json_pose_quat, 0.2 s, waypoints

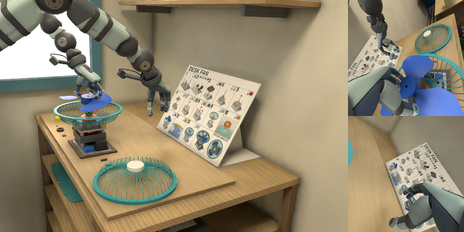R 619 -241 163, 0 0 -100, 91 41 -1, 59, tips 12 3 104, 20 75 105, 5 75 105, -8 34 55. L 438 -75 181, -11 5 -99, -78 61 11, 25, tips 13 -15 91, 13 -67 91, 5 -38 53, -8 -36 47. Base. Camera 119 -1154 469, 50 81 -30, 86 -52 4
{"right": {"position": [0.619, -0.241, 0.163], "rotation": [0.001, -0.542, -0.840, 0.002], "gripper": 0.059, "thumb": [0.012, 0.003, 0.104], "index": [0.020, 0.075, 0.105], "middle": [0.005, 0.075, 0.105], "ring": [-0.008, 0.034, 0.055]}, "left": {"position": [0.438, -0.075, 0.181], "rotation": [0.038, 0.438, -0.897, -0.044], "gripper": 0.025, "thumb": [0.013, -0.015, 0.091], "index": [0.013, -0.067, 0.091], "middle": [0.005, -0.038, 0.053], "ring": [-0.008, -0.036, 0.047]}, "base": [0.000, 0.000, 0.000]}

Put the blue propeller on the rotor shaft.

{"right": {"position": [0.618, -0.241, 0.163], "rotation": [0.000, -0.542, -0.841, 0.002], "thumb": [0.012, 0.004, 0.104]}, "left": {"position": [0.437, -0.074, 0.180], "rotation": [0.016, 0.438, -0.899, -0.002], "gripper": 0.011, "thumb": [0.013, -0.020, 0.089], "index": [0.014, -0.059, 0.090], "middle": [0.005, -0.038, 0.052]}}
